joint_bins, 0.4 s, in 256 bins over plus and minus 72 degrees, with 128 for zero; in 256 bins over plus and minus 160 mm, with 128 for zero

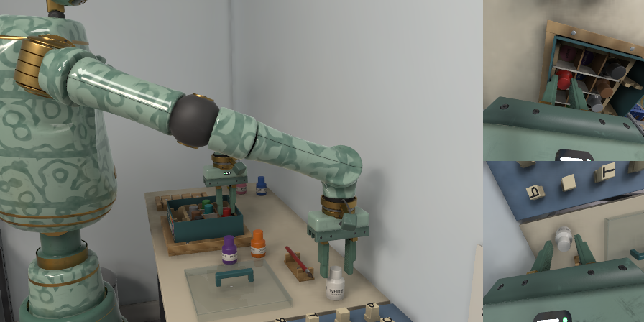R joints 75 37 -92 39 -113 81 -110, 571 -422 863, 0 -1 -100, -100 0 0, 43. L joints 63 2 -82 76 91 -107 16, 431 -43 875, 1 0 -100, -100 0 -1, 23. Torso joints 389. Base. Camera 181 -1192 1299, 24 94 -24, 97 -25 -2

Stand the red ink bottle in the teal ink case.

128 129 128 130 128 127 129 45 128 128 128 128 128 128 128 75 128 128 128 128
